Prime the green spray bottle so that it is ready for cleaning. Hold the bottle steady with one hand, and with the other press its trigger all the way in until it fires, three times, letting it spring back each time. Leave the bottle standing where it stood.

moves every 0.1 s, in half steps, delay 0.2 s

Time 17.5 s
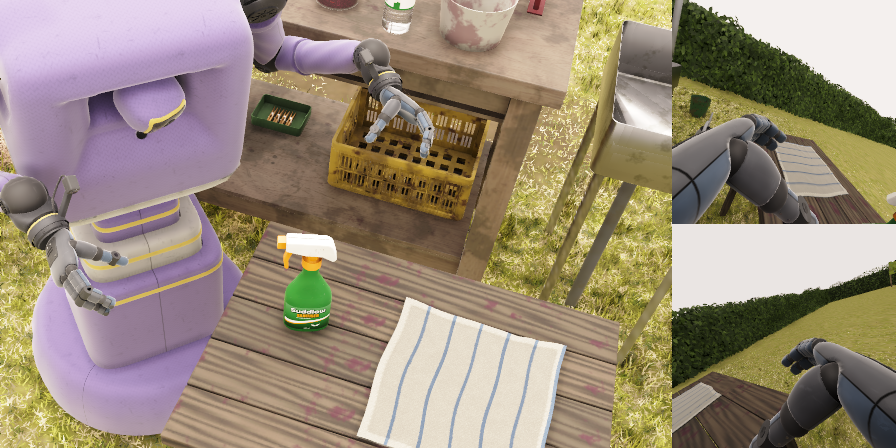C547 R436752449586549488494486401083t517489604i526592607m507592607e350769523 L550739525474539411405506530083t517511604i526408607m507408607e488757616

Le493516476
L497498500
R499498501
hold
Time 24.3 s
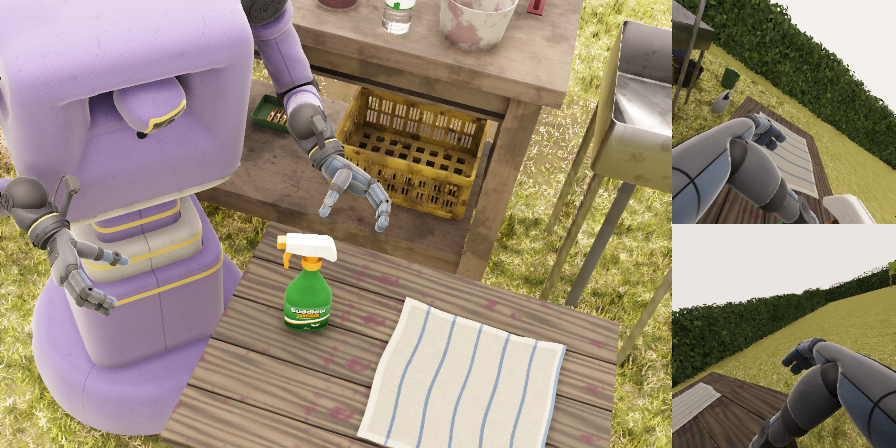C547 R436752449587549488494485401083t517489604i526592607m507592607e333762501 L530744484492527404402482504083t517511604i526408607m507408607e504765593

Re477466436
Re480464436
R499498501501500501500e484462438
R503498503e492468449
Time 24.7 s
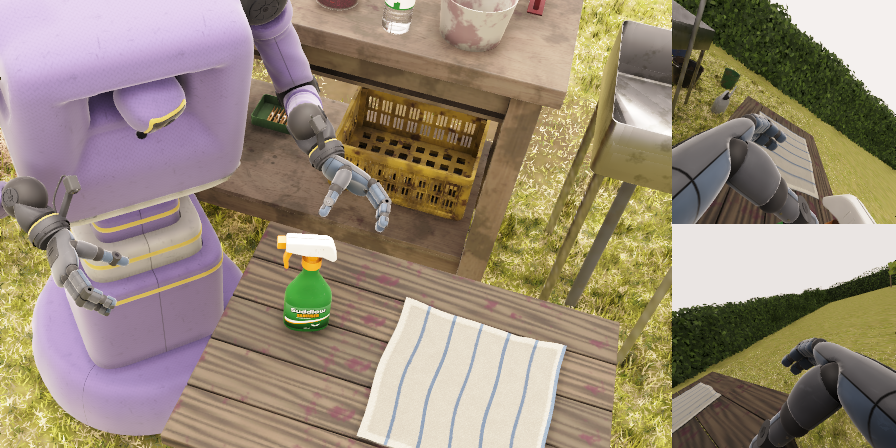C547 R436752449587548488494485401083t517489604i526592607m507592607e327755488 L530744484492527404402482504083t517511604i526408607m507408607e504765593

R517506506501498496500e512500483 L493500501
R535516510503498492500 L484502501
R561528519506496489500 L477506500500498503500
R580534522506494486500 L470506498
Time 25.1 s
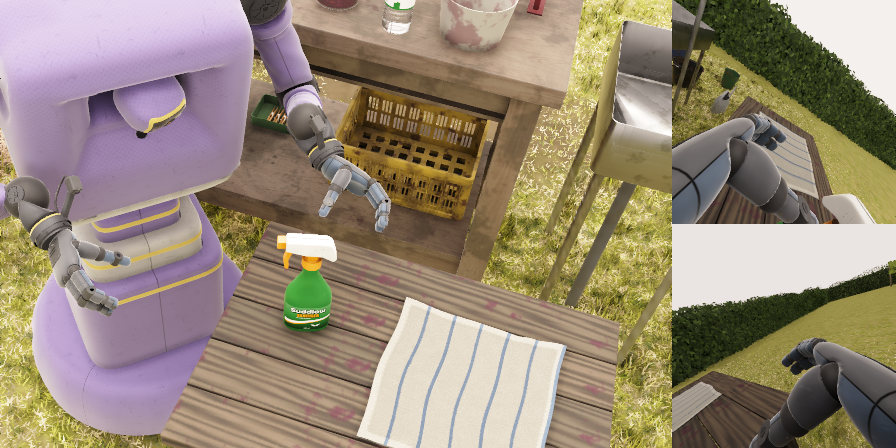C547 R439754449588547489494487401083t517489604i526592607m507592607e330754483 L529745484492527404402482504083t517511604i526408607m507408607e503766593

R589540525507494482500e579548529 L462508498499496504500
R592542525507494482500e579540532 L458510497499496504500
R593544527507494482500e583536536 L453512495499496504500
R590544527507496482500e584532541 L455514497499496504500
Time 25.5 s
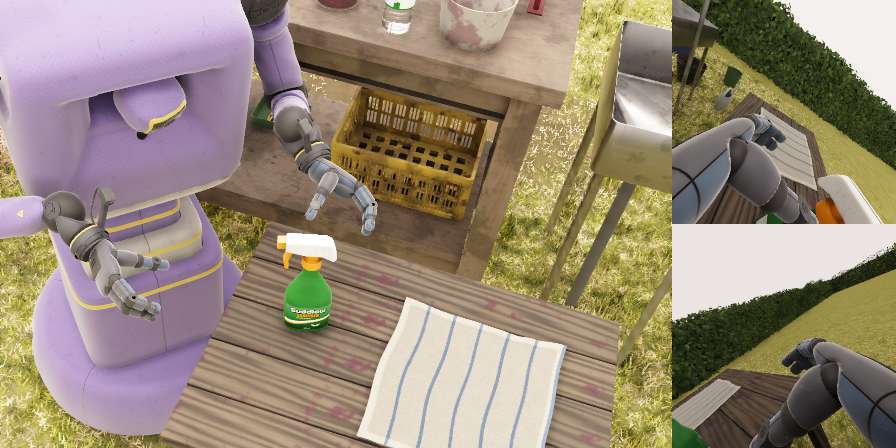C547 R457762455593537495497492400083t517489604i526592607m507592607e346765490 L522747483493526404402479501083t517511604i526408607m507408607e494768591

R589542525507496482500e583526542 L462512498500496503500e477504497
R582538524509494483500e576516532 L467506498500498503500e503500497
R562528518506496489500e558508522 L477504500500498503500e511498497
R541520513503498492500e541504516 L483502500e509500497
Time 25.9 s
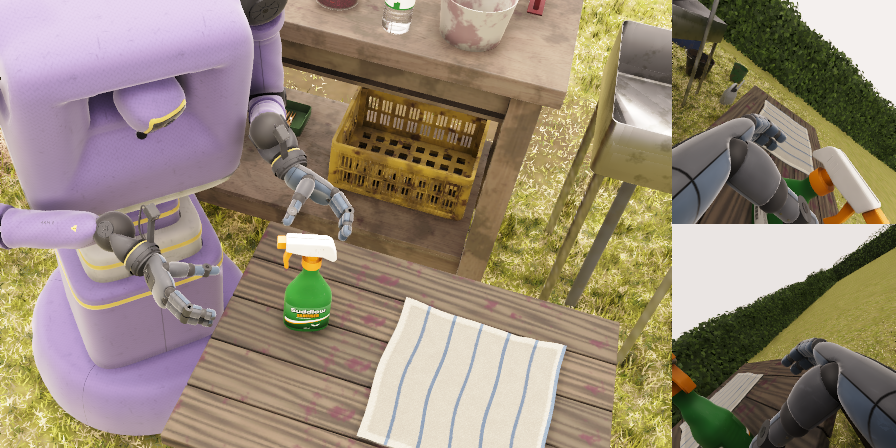C547 R477771461597524500501498400083t517489604i526592607m507592607e364770499 L513750482495526403403477498083t517511604i526408607m507408607e488769590

R518508507e520502509 L492500500
Re507500502
hold
hold
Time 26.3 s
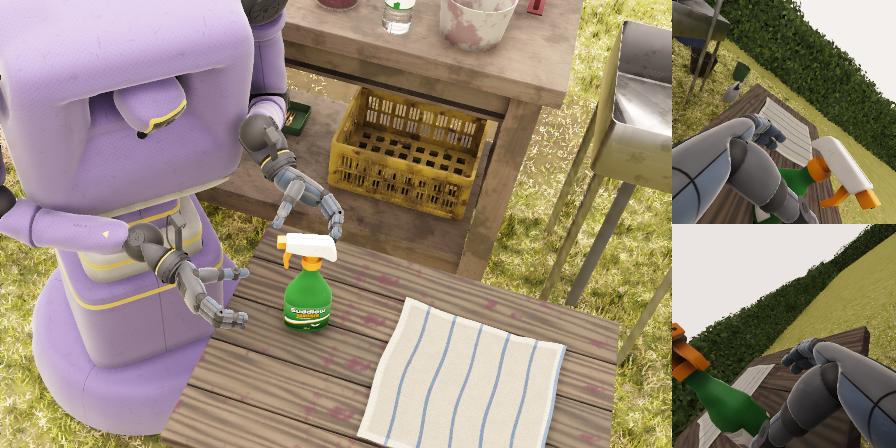C547 R485774463598519502502500400083t517489604i526592607m507592607e369771502 L510750482496526403403476498083t517511604i526408607m507408607e489769590

hold
hold
R497494500
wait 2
R500498503t500501500i500499500m500499500
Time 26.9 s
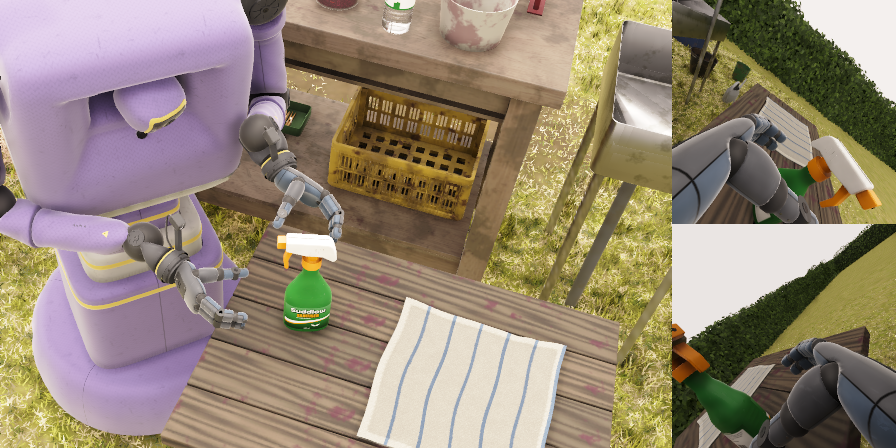C547 R485774463598519502502500400083t517489604i526592607m507592607e369771501 L510751482496526403403476498083t517511604i526408607m507408607e489769590

R511502506t500509501i500493500m500493500
R524506510t500510503i500493502m500496501
R544510516t500506501i500496500m500496500
R559512518500502500500t500504500i500496500m500496500e563496519
R571510515t500501499i500497499m500497499e569490497
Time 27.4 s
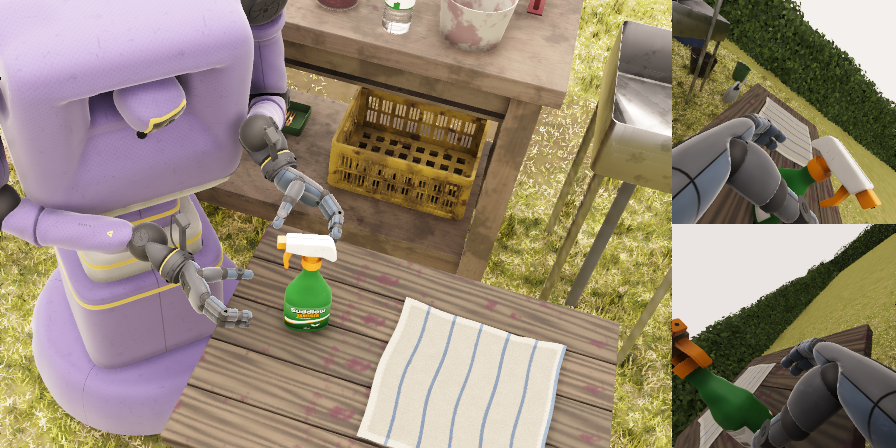C547 R489775464598519502502500400075t517496606i526587607m507587607e375771504 L510751482496526403403476498083t517511604i526408607m507408607e489769590

R569506508i500496499m500496499e565484473
R555504502501500501500t500500499i500497500m500497500e553484465
R541500499t500514501i500488500m500494500e540484469
R531500500t500501500i500499500m500499500e533486476
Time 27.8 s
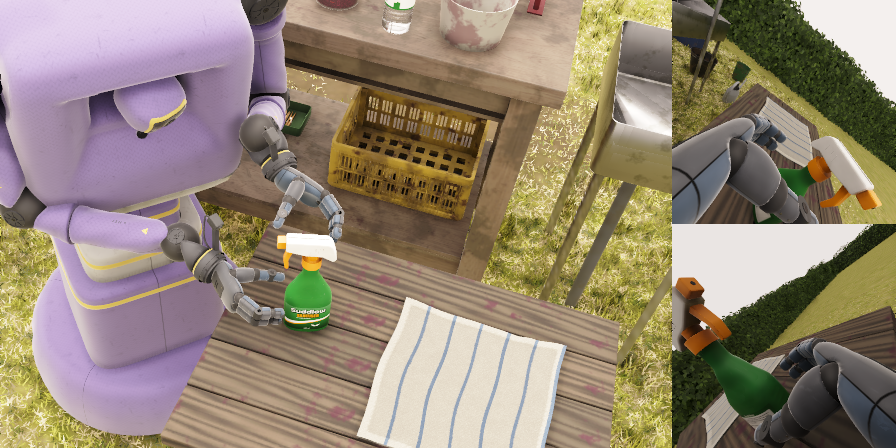C547 R504778467598519501502500400069t517498606i526583606m507583606e389768501 L511751482496526403403476498083t517511604i526408607m507408607e489769590

R524498502e527488482
R513498502i500503500m500503500
hold
hold
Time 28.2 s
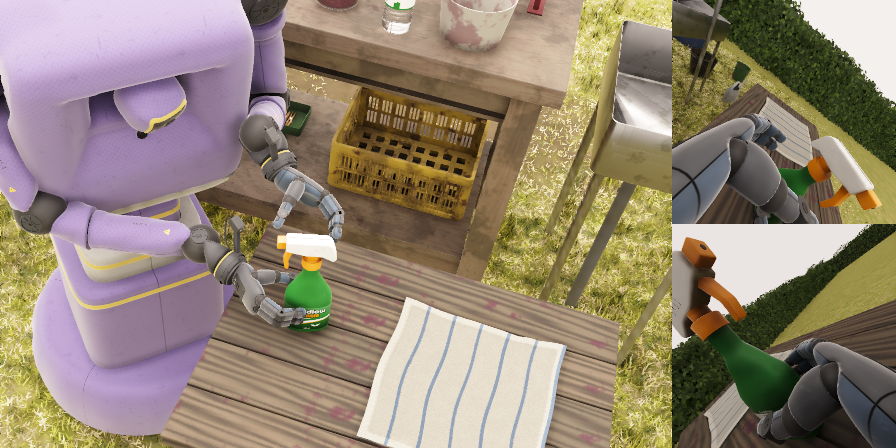C547 R511778467598519502502500400064t517502606i526580606m507580606e394766497 L510751482496526403403476498083t517511604i526408607m507408607e489769590

hold
Rt500504500i500495500m500495500 L497498500
hold
Rt500504500i500495500m500495500 L496496499
Rt500504500i500495500m500495500
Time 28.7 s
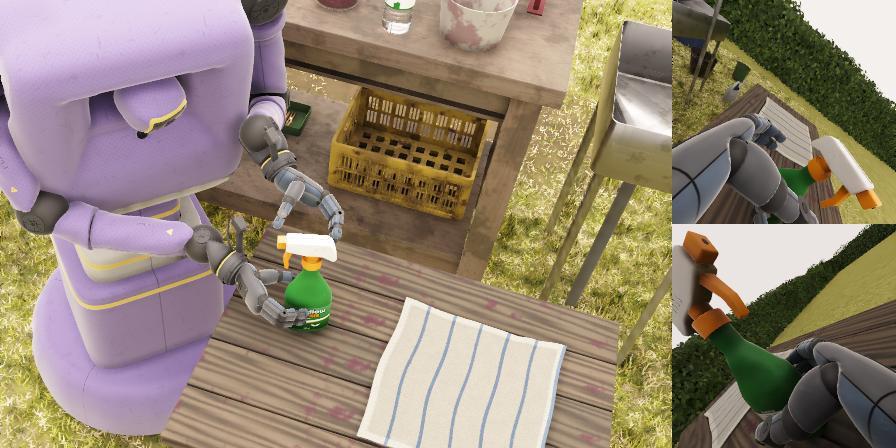C547 R511778467598519502502500400061t517502606i526578607m507578607e394766498 L510751482496526403403476498083t517511604i526408607m507408607e489769590

Rt500504500i500495500m500501500 L497498497
Rt500504500i500495500m500501500 L497498497
Rt500504500i500495500 L496498499
Rt500504500 L496498499499502499500
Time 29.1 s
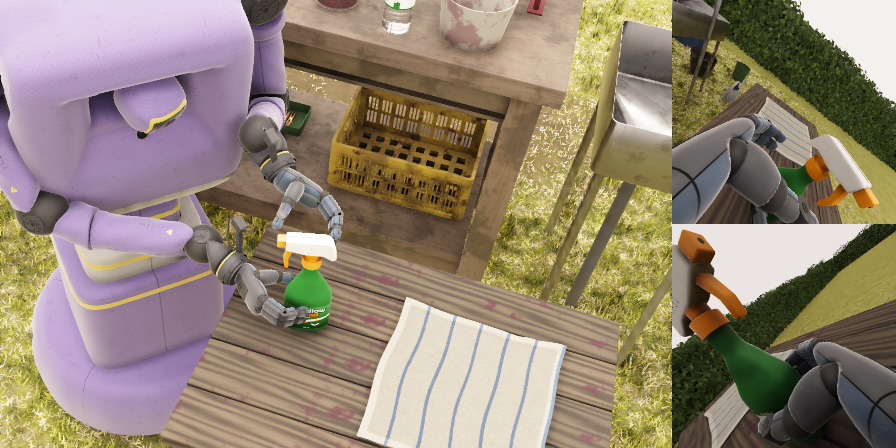C547 R511778467598519502502500400054t517506606i526575607m507575607e394766498 L510751481496526403403476498083t517511604i526408607m507408607e489769589

Rt500504500
Rt500504500i500495500 L497498500
Rt500504500 L496496499
Rt500499500i500499500
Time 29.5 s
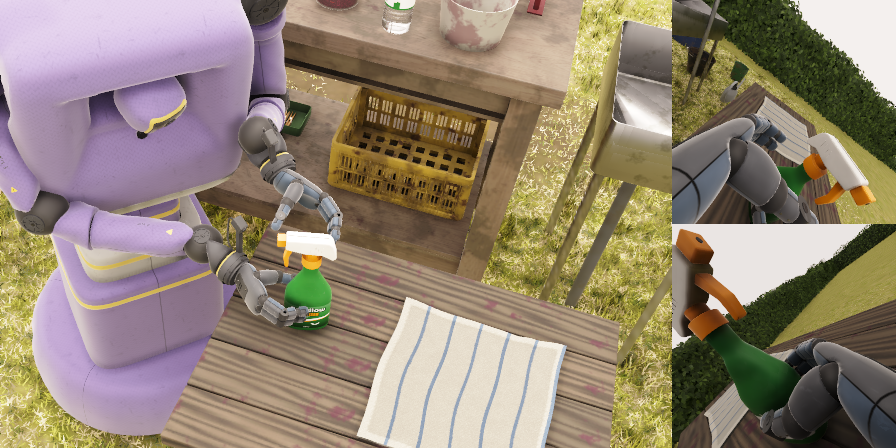C547 R511778467598520502502500400049t517510606i526574607m507574607e394766498 L510751480495525403403476499083t517511604i526408607m507408607e489769589

Rt500509499i500492499m500496499
Rt501521496i500484497m500491499
Rt502530493i500478495m500488498 L499498501
hold
Rt503530492i500478495m500487498 L499498499t500496501i500505500m500505500
L497500486
L496504473i500505500m500505500e517504469
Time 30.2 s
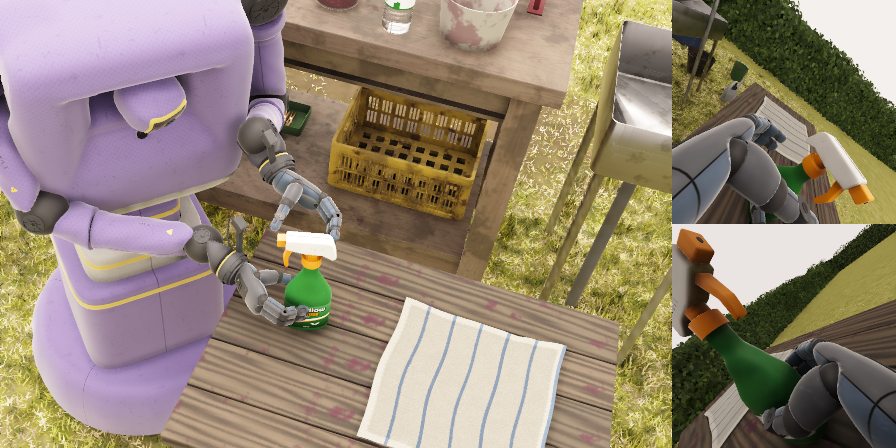C547 R511778467598520502502500400045t517512606i526572606m507572606e394766498 L509751480495525403403476499083t517511604i526408607m507408607e488769589

L493508459500498500500t500494501m500501500e529504455
L494510450t500487502i500507501m500503501e533502445
L495508455t500499500i500501500m500501500e532500452
L498508466e520500463
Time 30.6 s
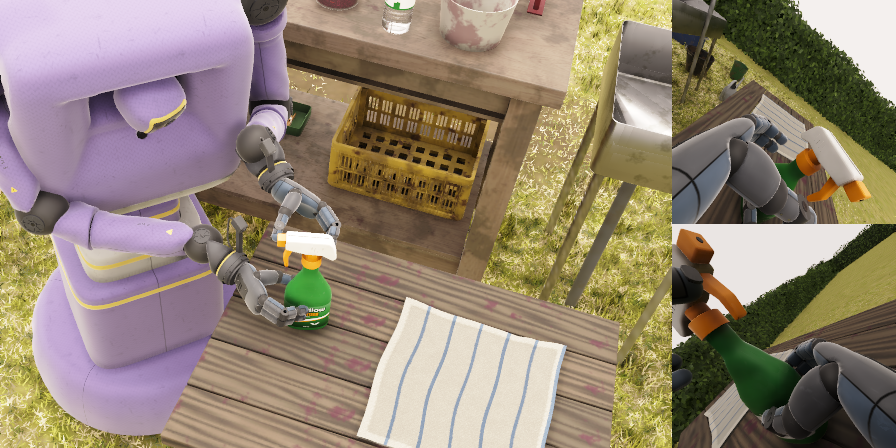C547 R511778467598520502502500400044t517512606i526572606m507572606e394766498 L509752473496525403403476498076t517505606i526413607m507413607e493770580

L498506475e506500472
L496504479
L496500487
hold
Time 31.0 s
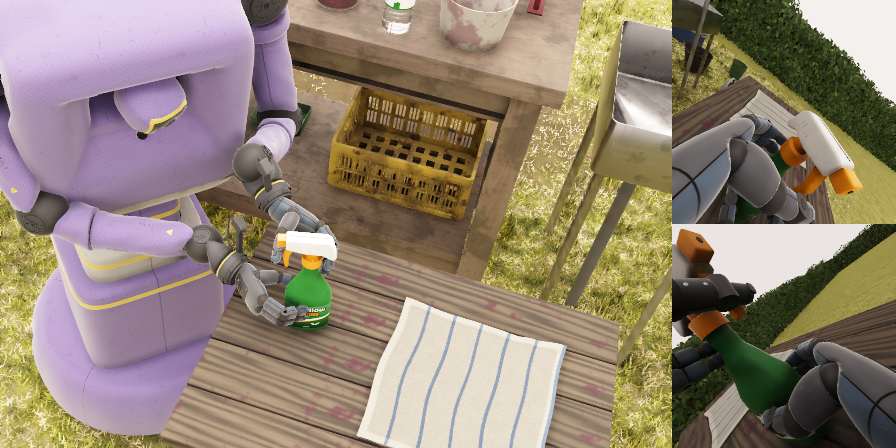C547 R511778467598520502502500400044t517512606i526572606m507572606e394766498 L509755465496525403403476498075t517504606i526414607m507414607e495770574

L499496501
hold
Lt500493500i500506500m500506500
Lt500487500i500512500m500512500
Li500512500m500512500
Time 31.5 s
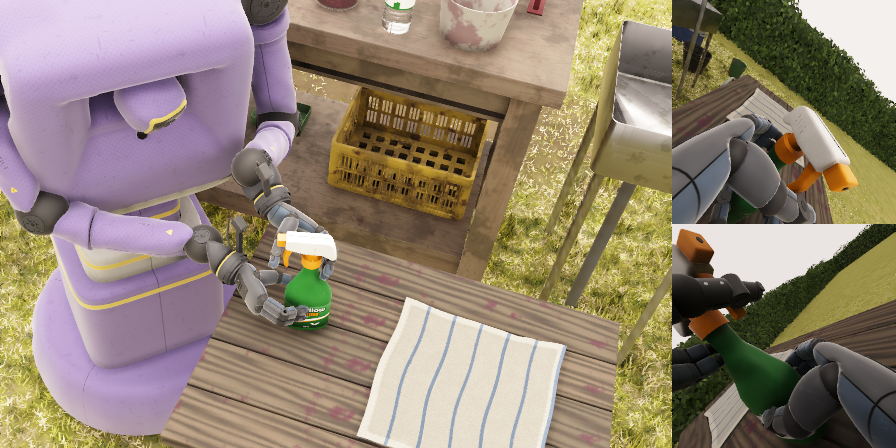C547 R511778467598519502502500400044t517512606i526572606m507572606e394766498 L509755464496525403403476498073t517504606i526415607m507415607e495770573

Lt500489500i500512500m500498500
Lt500502500i500512500
hold
Li500511500
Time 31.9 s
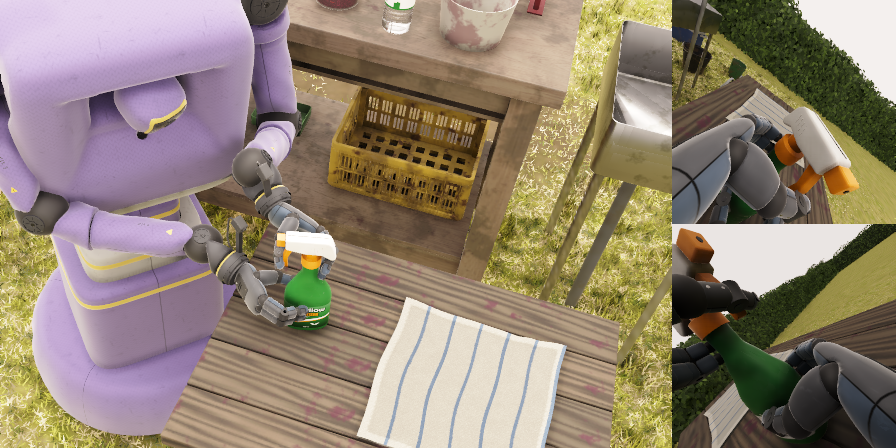C547 R511778467598520502502500400044t517512606i526572606m507572606e394766498 L509755464496525403403477498061t517496605i526420607m507420607e495770573

Li500511500
hold
L496498501501500501500
hold
hold
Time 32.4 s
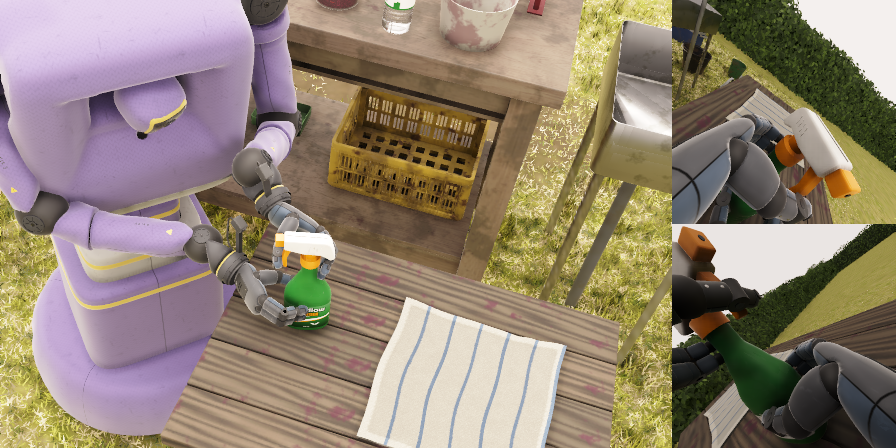C547 R511778467598519502502500400044t517512606i526572606m507572606e394766498 L509755464496526403403477497063t516499605i526421607m507421607e495770573

hold
Li500507499
Lt501486500i500508499m500504499
Lt502472498i500518497m500509499
Lt503463494i500526495m500514498
Lt502468495m500515499
Lt503472492i500528493m500520497
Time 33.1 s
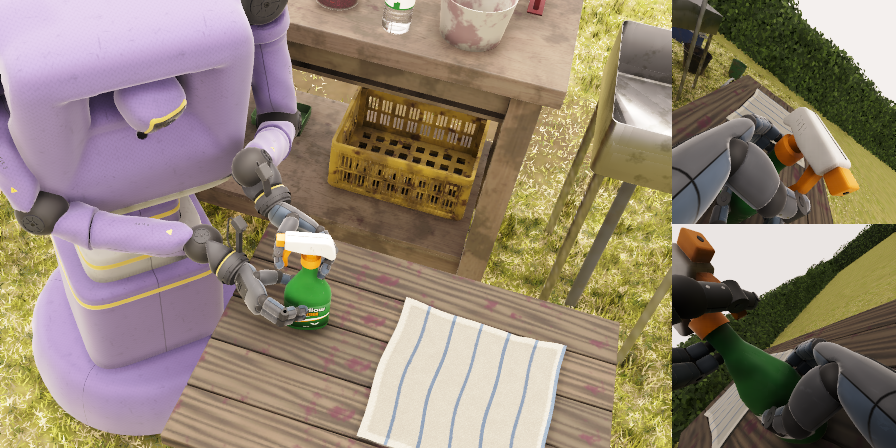C547 R511778467598519502502500400044t517512606i526572606m507572606e394766498 L509755464496526403403477497047t516486606i526424606m507424606e495770573

Lt504476492i500529492m500522496
Lt505475492
Lt504481495i500521495m500515497
R503498500501500499500 Lt502493499i500506499m500504499
Lt501500500i500497500m500497500
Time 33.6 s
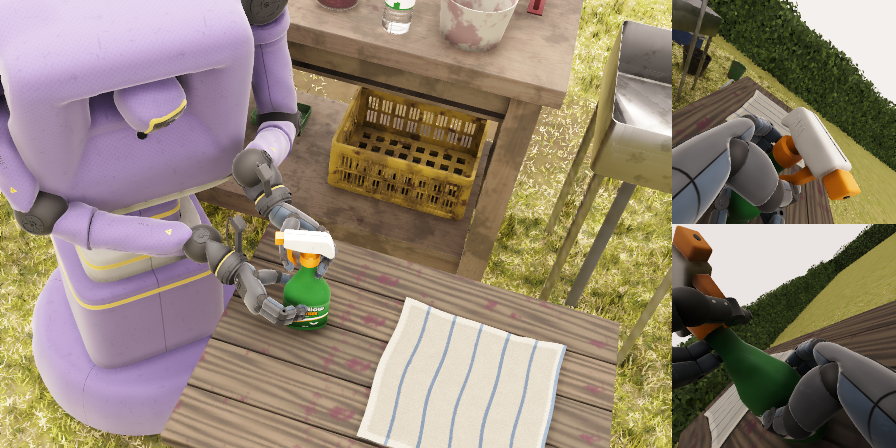C547 R510778467598520502502499400044t516512606i526571606m507571606e393766498 L509755464497526403402478497037t514481605i526429606m507429606e496770573

Lt501503500i500495500m500495500
Lt501503500i500496500m500496500
Lt503512500i500496500m500493500
Lt504512500i500501500m500494500
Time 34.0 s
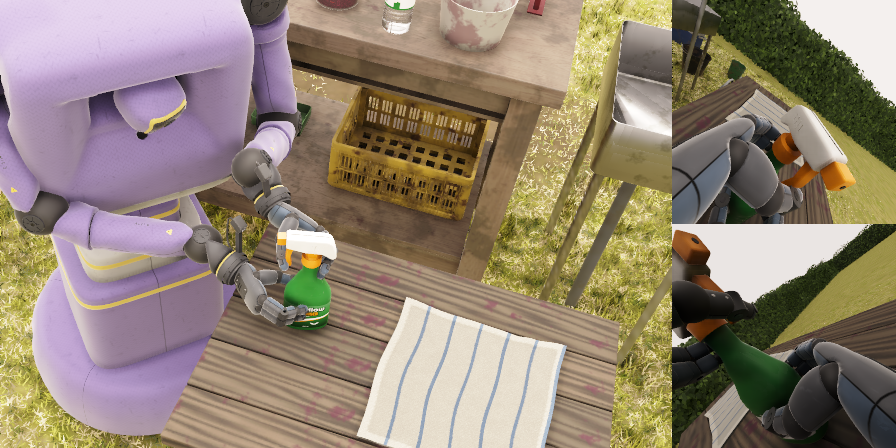C547 R511778467598519502502500400044t517512606i526571606m507572606e394766498 L508754464496526403403477498054t513490605i526420606m507420606e495770573

Lt505512500i500502500m500494500
Lt503506500i500503500
Lt501500500
Lm500495500
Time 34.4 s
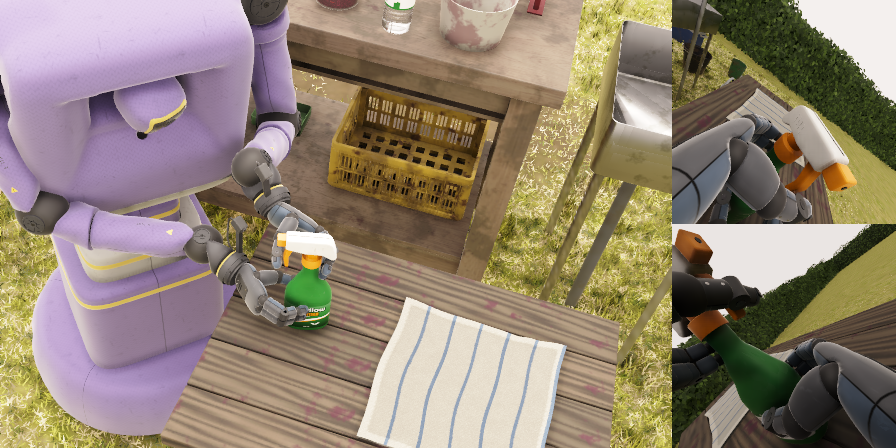C547 R511778467598519502502500400044t517512606i526571606m507572606e394766498 L509755464496526403403476498068t518500605i526417607m507417607e495770573

Lt499497500
hold
Lt499493500i500506500m500498500
Lt500486500i500512500m500499500
Lm500499500
Lt500497500m500499500
Lt500501500i500512500
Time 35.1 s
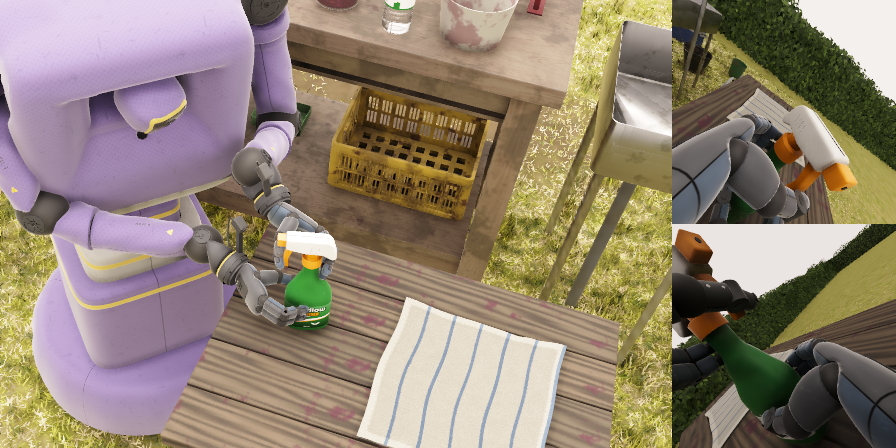C547 R511778467598519502502500400044t517512606i526571606m507572606e394766498 L508755464496526403403476498060t516493605i526418607m507418607e495770573

hold
Lt501492500i500504500m500501500
Lt502477498i500513499m500506500
Lt503464493i500522497m500511499
Lt503464491i500525496m500513499
Lt503469491i500527495m500517498
